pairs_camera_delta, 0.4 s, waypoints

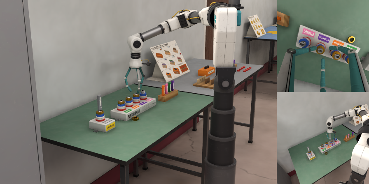R -14 -11 2350, 1 96 29, -67 22 -71, 53, tips 0 -33 199, 29 16 200, -28 17 199. Base. Camera 795, -2 -96 -29

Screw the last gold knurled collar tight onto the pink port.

position x=+0 y=-5 z=-38 rotation rx=-0.4 ry=-20.3 rz=-6.4 thumb thumb_x=+0 thumb_y=+0 thumb_z=+0 index index_x=+0 index_y=+0 index_z=+0 middle middle_x=+0 middle_y=+0 middle_z=+0 | base forward=+0 left=+0 turn_left=+0.0
